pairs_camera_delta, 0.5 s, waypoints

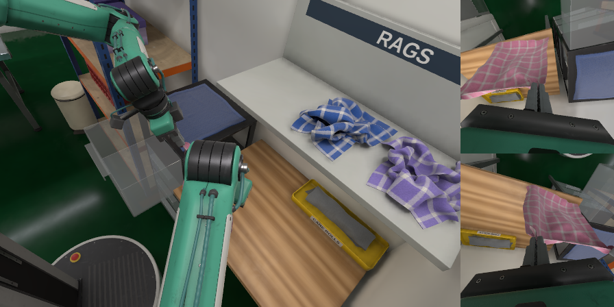R -10 92 549, 7 36 93, -90 -38 21, 2. L -137 -35 643, 25 55 80, -26 -75 60, 2. Base. Camera 1575, 9 -65 -76

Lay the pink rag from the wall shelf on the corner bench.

R: position x=+108 y=+21 z=+160 rotation rx=+6.7 ry=+2.6 rz=-1.8 grip=+1 | L: position x=+107 y=+20 z=+160 rotation rx=+1.7 ry=+5.7 rz=-4.6 grip=+1 | base forward=+0 left=+0 turn_left=+0.0
